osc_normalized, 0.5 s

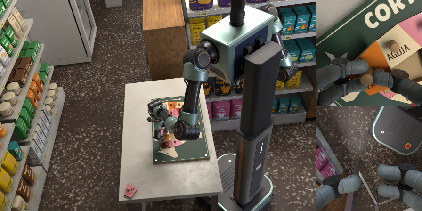R 217 -236 899, -4 4 -100, -51 86 6, 18, tips 0 -18 129, 12 17 131, -12 17 130. L 241 377 887, -10 1 -99, 26 -97 -4, 3, tips 0 11 129, 12 -9 131, -12 -9 130. Base. Camera -803 1048 2375, 60 -39 -70, -64 -76 -12

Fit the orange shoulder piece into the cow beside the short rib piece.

[0.000, -0.007, -0.002, 0.000, 0.000, 0.000, 0.71, 0.000, 0.000, 0.000, 0.000, 0.000, 0.000, 0.000, 0.000, 0.000, 0.005, -0.446, -0.064, -0.009, 0.054, -0.146, 1.00, 0.000, 0.000, 0.000, 0.000, 0.000, 0.000, 0.000, 0.000, 0.000, 0.000, 0.000, 0.000]
